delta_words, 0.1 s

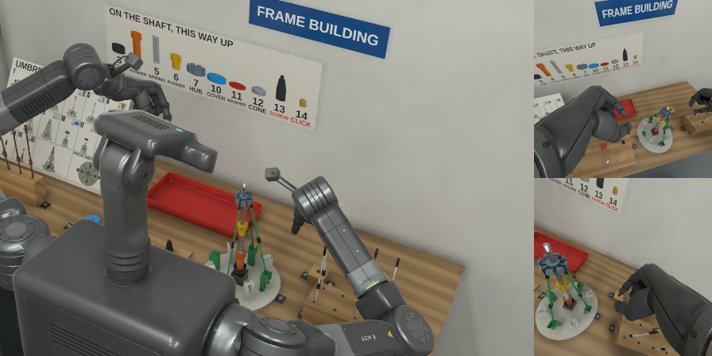R 133 996 1179, -25 96 17, 48 -3 88, 5, tips 15 32 124, 16 62 126, 6 43 74, -10 40 66, -22 39 59. L -172 806 1265, 47 86 -18, -36 0 -93, 5, tips 15 -32 124, 16 -61 126, 6 -43 74, -10 -40 66, -21 -39 59. Base. Camera 1247, 4 59 80, 100 -6 0

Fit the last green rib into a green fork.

R right 42 up 25 near 19 tipnear 1 ccw 1 tipright 1 close 1t500500500i499500500m500500500r499500500l500500500 L right 0 open 1t500500500i500499500m500500500r500500500l500500500 B500500500
